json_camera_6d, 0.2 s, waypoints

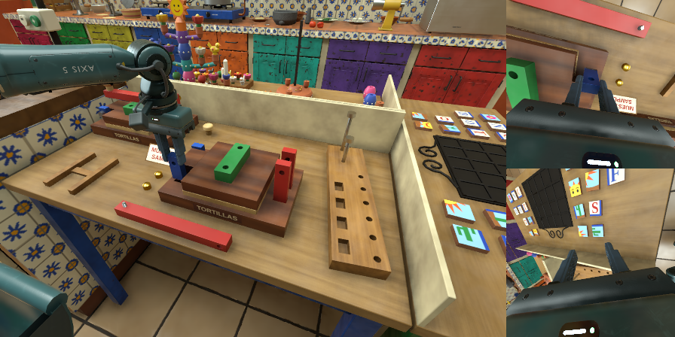R 424 29 281, 26 40 88, -22 91 -35, 52. L -182 -26 548, 0 79 62, -94 -21 27, 29. Base. Head 20 38. Camera 425, 0 -79 -61
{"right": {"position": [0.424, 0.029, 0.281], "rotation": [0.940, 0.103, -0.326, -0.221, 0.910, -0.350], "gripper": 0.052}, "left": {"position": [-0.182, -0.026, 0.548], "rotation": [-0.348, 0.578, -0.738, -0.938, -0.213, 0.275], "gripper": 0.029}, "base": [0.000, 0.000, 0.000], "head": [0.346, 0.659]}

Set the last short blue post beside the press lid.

{"right": {"position": [0.424, 0.029, 0.281], "rotation": [0.940, 0.103, -0.326, -0.221, 0.910, -0.350], "gripper": 0.052}, "left": {"position": [-0.181, -0.025, 0.552], "rotation": [-0.348, 0.578, -0.738, -0.937, -0.213, 0.275], "gripper": 0.000}, "base": [0.000, 0.000, 0.000], "head": [0.345, 0.659]}
